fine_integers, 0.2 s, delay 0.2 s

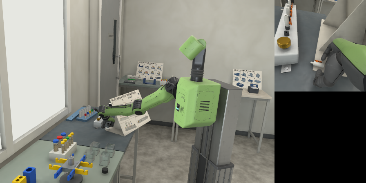R 366 -695 26, 15 -27 -95, -88 -48 0, 17, tips 17 24 107, 17 70 108, 6 44 74, -10 41 66. Base. Camera 747 1072 803, -32 -91 -25, -95 32 6
36562,-69504,2569,25435,-15063,3969,1748,1673,2417,10663,1700,6964,10761,624,4365,7393,-974,4050,6645,0,0,0

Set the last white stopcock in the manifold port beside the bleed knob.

35788,-70200,1860,25228,-15096,4218,1732,1669,2347,10626,1696,6956,10724,623,4364,7382,-973,4029,6593,0,0,0
